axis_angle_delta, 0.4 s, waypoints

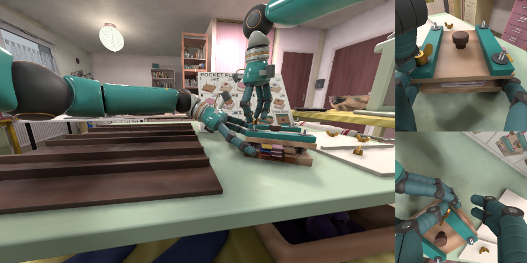R 600 -129 881, 9 -10 -99, 65 -75 13, 35, tips 0 -29 146, 12 23 147, -12 23 147. L 527 -104 823, -31 -85 -43, -93 37 -6, 117, tips 0 68 146, 12 -67 146, -12 -66 147. Base. Camera 183 9 924, 97 9 -23, 9 -100 0

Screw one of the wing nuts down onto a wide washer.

right position: -1.2 -2.4 0.0; rotation: -0.37 -0.80 -0.47 0.2; gripper: 3.0; thumb: 0.0 0.6 -0.1; index: 0.0 0.0 0.0; middle: 0.0 0.0 0.0
left position: 0.0 0.0 -0.3; rotation: -0.27 -0.96 -0.13 0.8; gripper: 10.2; thumb: 0.0 -3.2 0.3; index: 0.0 1.4 0.3; middle: 0.0 3.3 0.3
base: 0.0 0.0 0.0
